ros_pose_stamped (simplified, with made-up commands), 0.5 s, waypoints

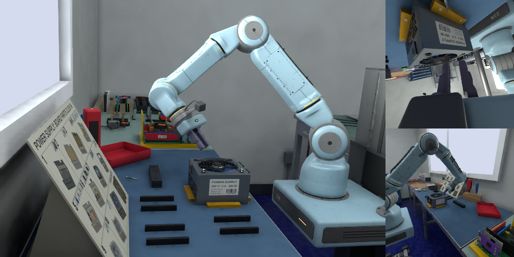R 465 -1 124, -56 42 -71, -65 -75 8, 17. Base. Camera 693 1067 411, -18 -96 -21, -98 17 6
pose: {position: {x: 0.4651, y: -0.0014, z: 0.1242}, orientation: {x: -0.861, y: 0.337, z: 0.366, w: 0.100}}
gripper: {position: 0.0168}
base: {forward: 0.0000, left: 0.0000, turn_left: 0.000}

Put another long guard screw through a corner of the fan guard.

pose: {position: {x: 0.4784, y: -0.0227, z: 0.1019}, orientation: {x: -0.825, y: 0.305, z: 0.450, w: 0.153}}
base: {forward: 0.0000, left: 0.0001, turn_left: 0.000}
